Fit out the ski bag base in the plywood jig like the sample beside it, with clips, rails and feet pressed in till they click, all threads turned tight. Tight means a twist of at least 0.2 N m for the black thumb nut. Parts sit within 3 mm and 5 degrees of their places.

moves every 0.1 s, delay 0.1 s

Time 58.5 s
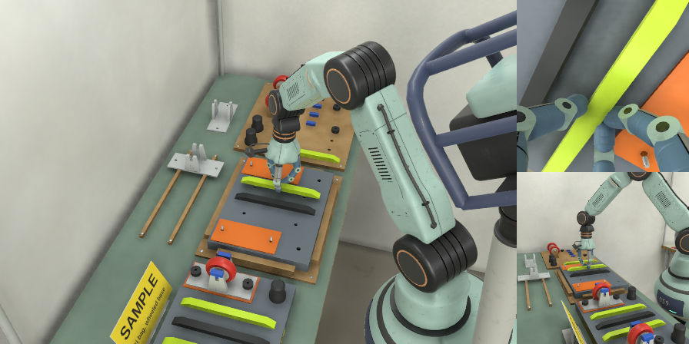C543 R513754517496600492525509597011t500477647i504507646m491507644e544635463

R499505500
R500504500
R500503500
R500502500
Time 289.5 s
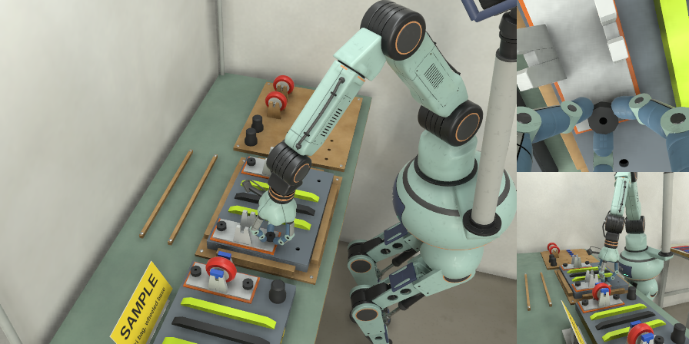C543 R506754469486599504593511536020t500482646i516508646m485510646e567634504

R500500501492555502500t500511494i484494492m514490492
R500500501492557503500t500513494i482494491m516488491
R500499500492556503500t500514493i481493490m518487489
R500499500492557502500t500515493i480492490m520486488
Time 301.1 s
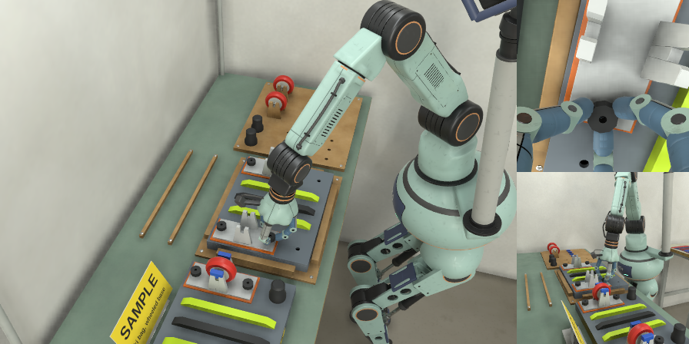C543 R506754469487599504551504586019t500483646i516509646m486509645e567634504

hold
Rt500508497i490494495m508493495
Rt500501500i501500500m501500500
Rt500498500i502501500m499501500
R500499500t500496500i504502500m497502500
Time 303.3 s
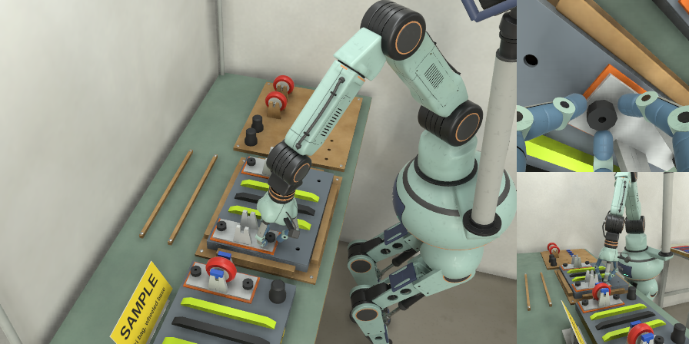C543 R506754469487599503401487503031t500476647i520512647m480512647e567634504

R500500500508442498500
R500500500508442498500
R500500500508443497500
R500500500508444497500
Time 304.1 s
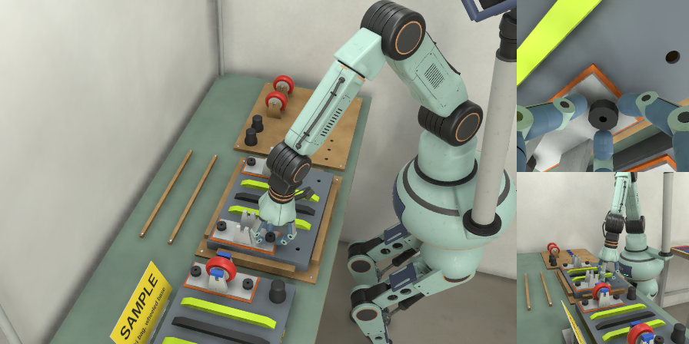C543 R506754469487599504513505401031t500476647i520512647m480512647e567634504

R500500500508443497500
R500500500508443497500
R500500500508443498500
R500500500507443498500
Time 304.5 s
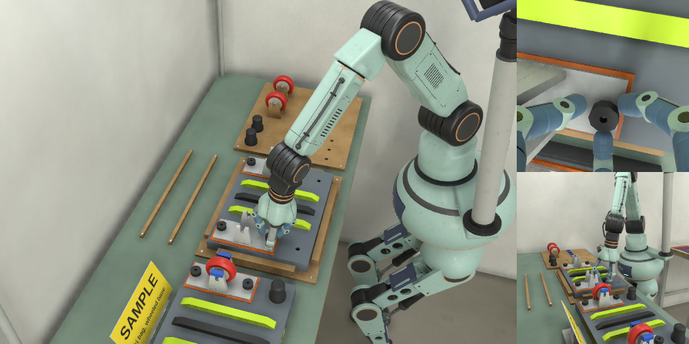C543 R506754469487599504584513448031t500476647i520512647m480512647e566634504

R500500500507442498500
R500500500507448498500
R500500500506457498500
R500500500504472499500
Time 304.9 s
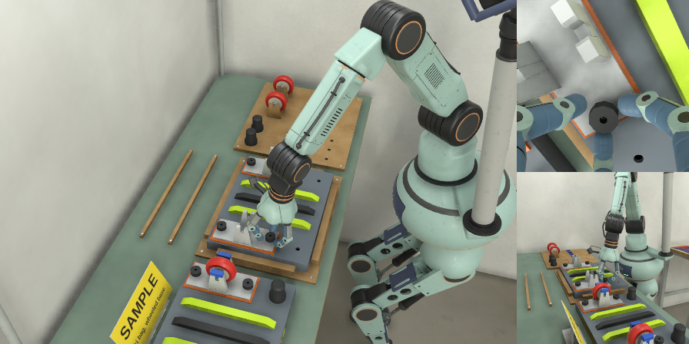C543 R506754469486599503595512529031t500476647i520512647m480512647e567634504

R500500500502488500500
R500500500500497500500
hold
hold
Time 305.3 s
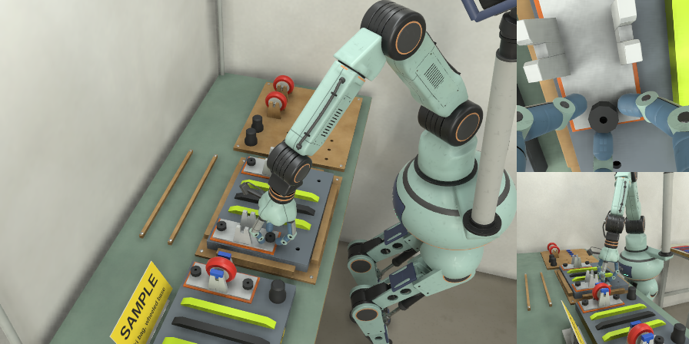C543 R506754469486599503585510553031t500476647i520512647m480512647e567634504

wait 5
Rt500505500i495497500m504497500
hold
Rt500505500i495497500m505497500
Rt500505500i495497500m505497500
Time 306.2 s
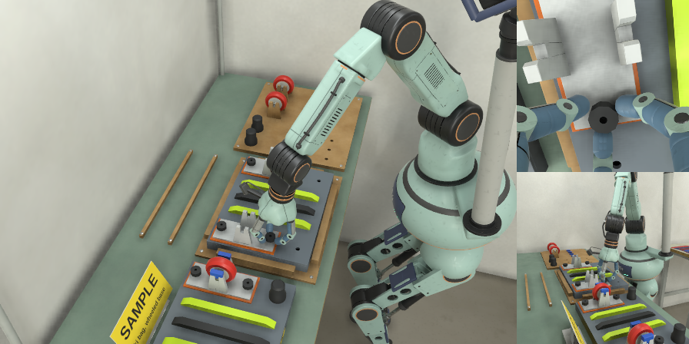C543 R506754469486599503585510552025t500480647i517510647m482510647e567634505

Rt500501500i498499499m502499499
Rt500506497i491495495m509495495
R500501500t500512494i483491490m517490490
Rt500516492i479488487m521488487
R500500500499508501500
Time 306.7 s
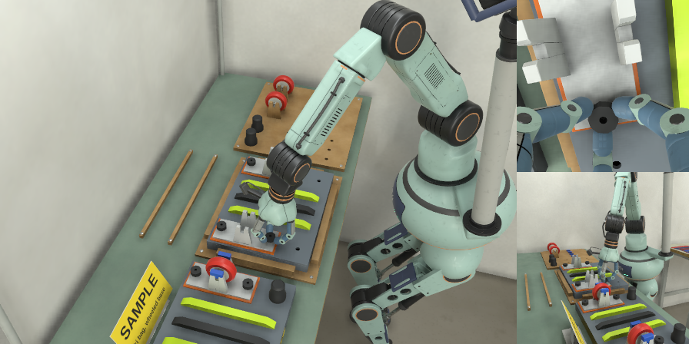C543 R506754469486599503585510552020t500482646i515509647m484509647e567634504

R500500500497523501500
R500500500495538501500t500512494i482492490m517490490
R500500500494548502500t500510495i484495492m513491493
R500500500493552502500t500511495i483495492m514490492
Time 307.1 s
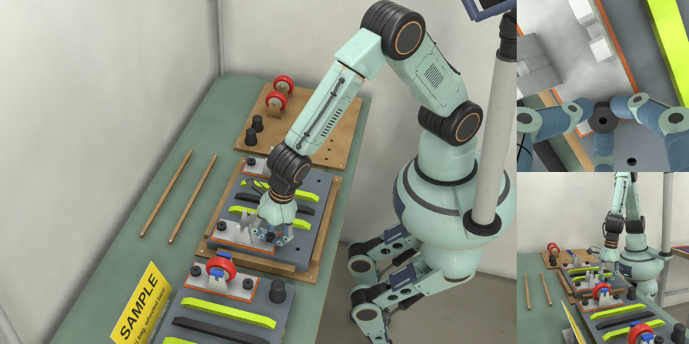C543 R506754469487599503597512522019t500483646i516507646m485510646e566634504

R500500500492553502500t500512494i481493491m516489491
R500500500492554502500t500514493i480492489m518488489
R500500500493554502500t500515492i479492488m519487488
R500500500493554502500
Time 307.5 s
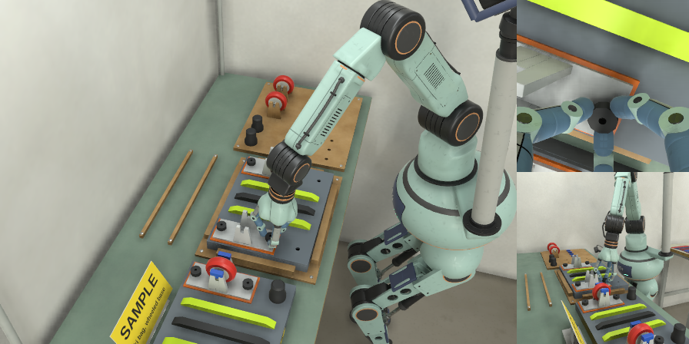C543 R506754469487599503583513445019t500483646i515507646m485510646e566634505

R500499500493554503500i479493489
R500499500493554503500
R500500500492553502500
R500500500492553502500t500514493m521486486
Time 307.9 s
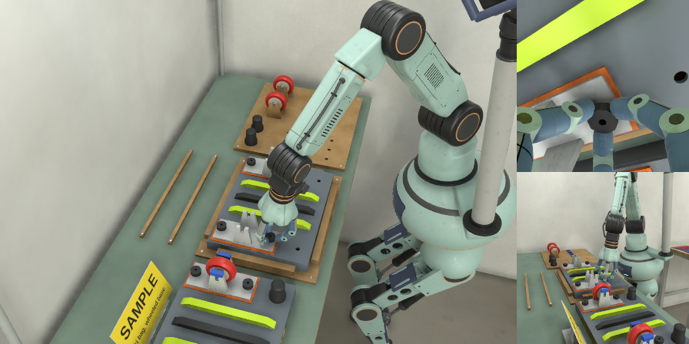C543 R507754469487599504516506401019t500483646i514507645m484510647e567634504

R500499500493553503500
R500499500494548503500
R499500500494540502500
R499500500495534502500
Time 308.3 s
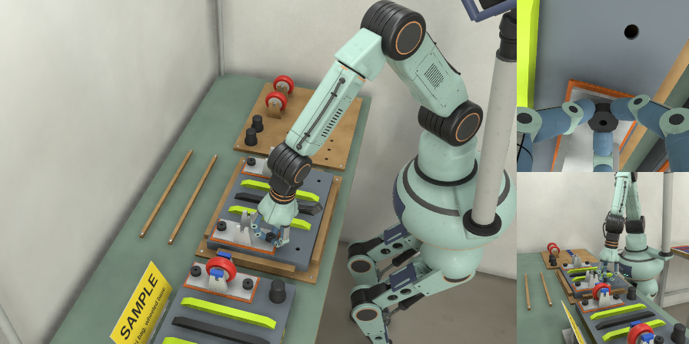C543 R507754469487599504443496418018t500484645i514508645m484510647e567634504

R500499500496530502500
R500499500496529502500t500513494i479494490m520484486
R500499500496529501500
R500499501496528501500t500512494i478496489
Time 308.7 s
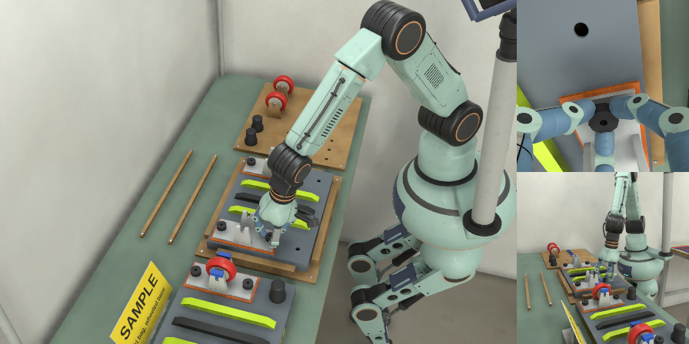C543 R507754469487599503412490454018t500484645i515506646m484511647e567634504

R500500501496529502500
R500499500497524502500
R500499500498516501500i477498489m518481486
R500499501499512501500
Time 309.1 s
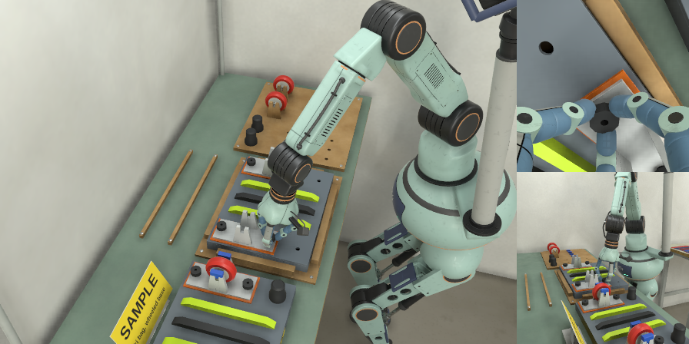C543 R507754469487599503401487493018t500485645i516506646m486512647e567634504

R500499501499510501500i476500489m518479486
R500499500499510500500
R500499501499510500500
R500500501500497500500t500511495i475501489m517479486
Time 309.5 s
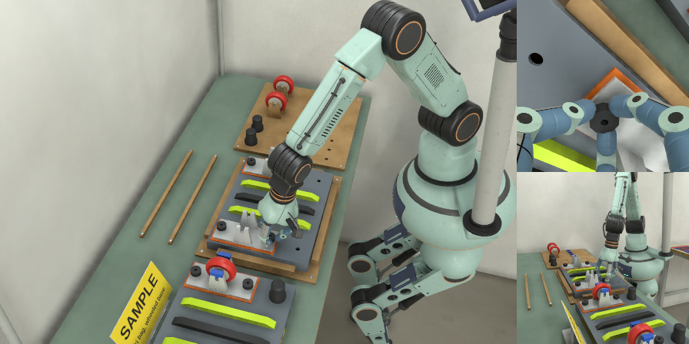C543 R507754468487599503401487509018t500485645i516506646m486512647e567634504

hold
Ri475501488m517478485
hold
hold
R500500501500505501500
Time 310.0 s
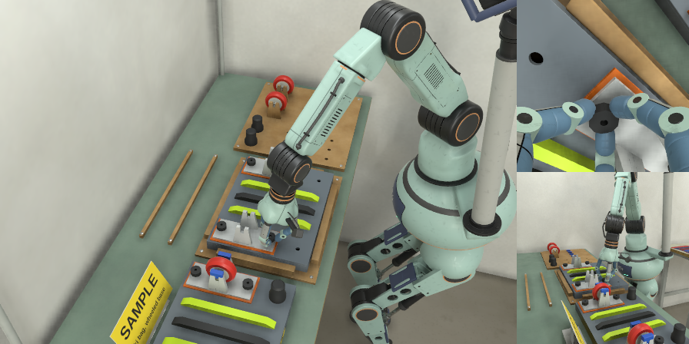C543 R507754468487599502401487506018t500484645i515506646m485511647e567634505

R500500501499508501500
R500500501499509500500
R500500501499510500500
R500500500499510501500i475502489m517477485
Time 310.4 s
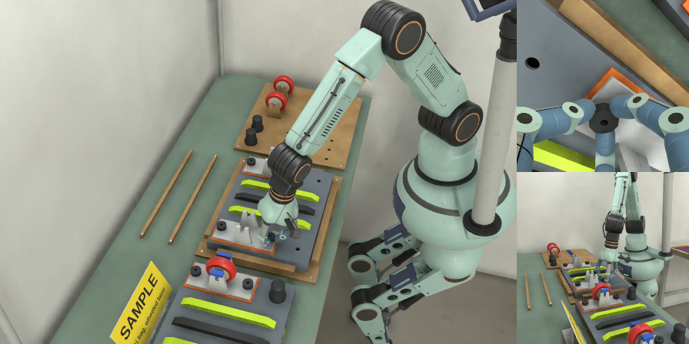C543 R507754468487599503402487515018t500484645i515506646m485511647e567634504

R500500501499509501500
R500500501499507500500
R500500501500505500500
R500500500500499500500m516476484
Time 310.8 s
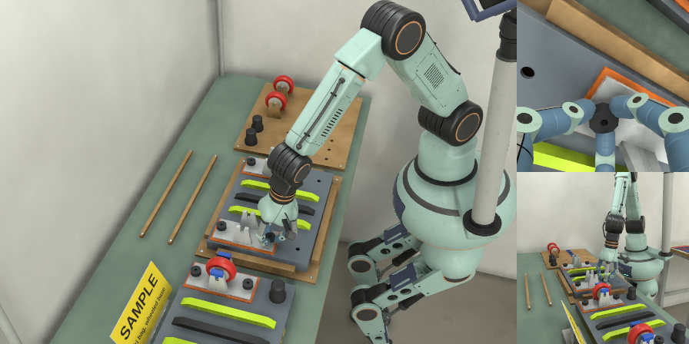C543 R507754468487599503405487527018t500484645i515506646m485511647e567634504

hold
hold
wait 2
Rt500507497i484499493m514486490
Rt500502500i496500499m503496499
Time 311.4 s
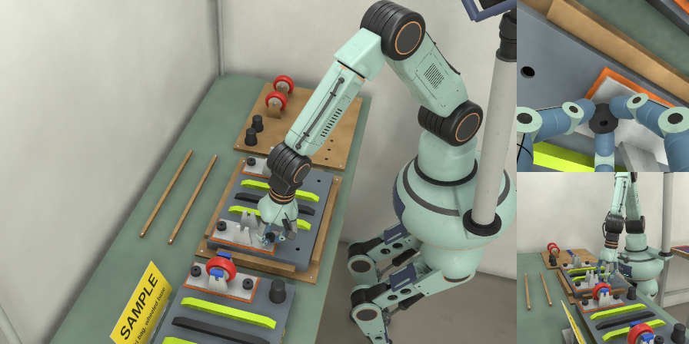C543 R507754468487599502404487525018t500484645i515506646m484511647e566634504

Rt500498500i501501500m499500500
Rt500497500i503503500m496501500
Rt500496500i503503500m496501500
Rt500497500
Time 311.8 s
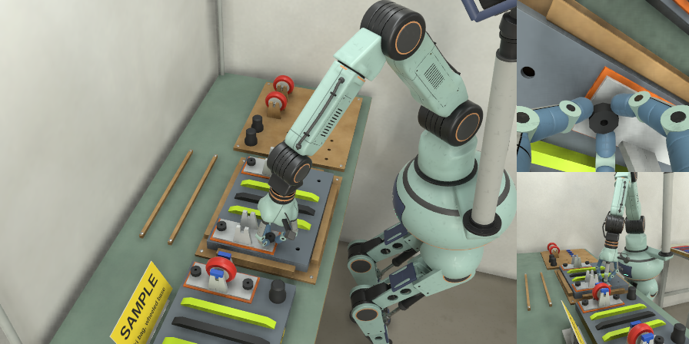C543 R507754468487599502404487526024t500481645i518507646m482513647e567634504

Ri502502500m498501500
Rt500498500i502503500m499499499
Rt500498501
Rt500498501
Ri500501500
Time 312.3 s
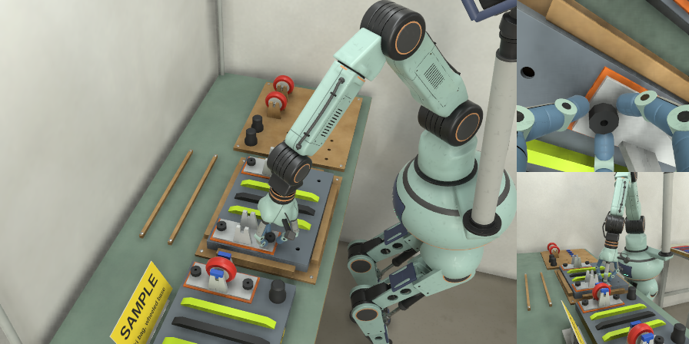C543 R507754468487599502404487526031t500477646i521511646m480512646e567634504

Rt500499500
hold
R500497500t500492500i506504500m493503500
R500489500
R500482501
R500479503m498501500
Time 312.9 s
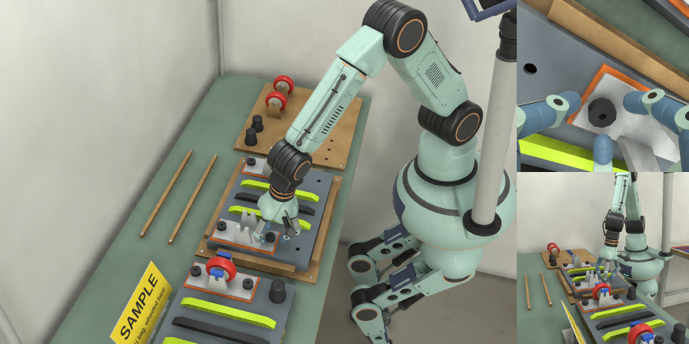C543 R507751468487599502404487526043t500470646i525514646m474515646e568633505

R499479509
R497477522
R494475535500501499500
R494478547500501498500
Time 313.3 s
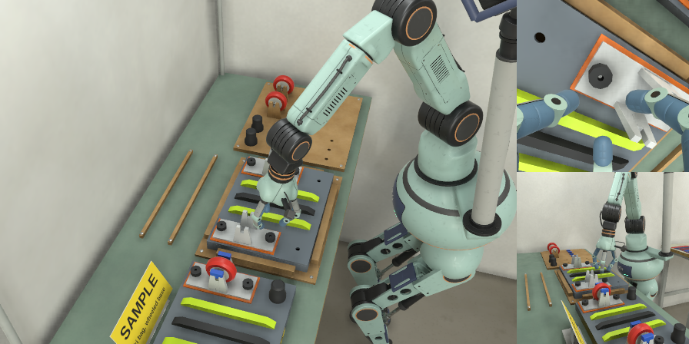C543 R506741475487599502404487526046t500469646i527515646m473515646e572628510

R493483555500501497500
R492487559500501497500
R491491560500502498500
R492494560500502498500
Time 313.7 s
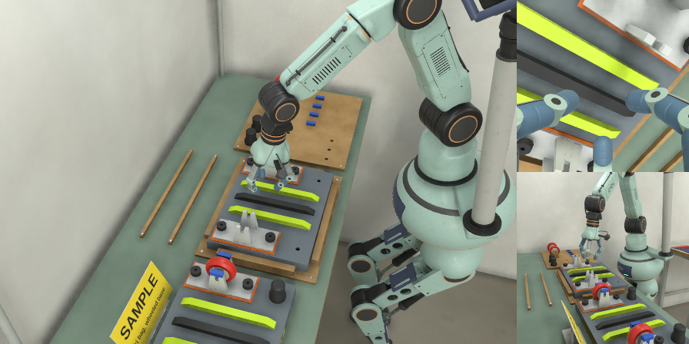C543 R502734499490600501404490528046t500469646i527515646m473515646e577624520

R492497561500501498500
R492499560500501498500
R492501560501501498500
R492502561501501498500
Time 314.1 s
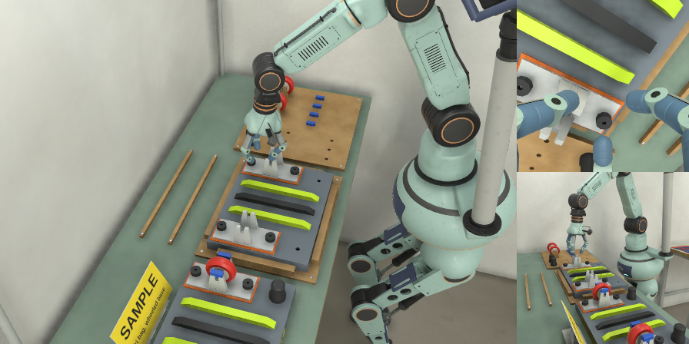C543 R499733526493600500405494529046t500469646i527515646m473515646e577624528

R492505561500502498500
R492507559500502498500
R492510559500501498500
R492514559500501498500
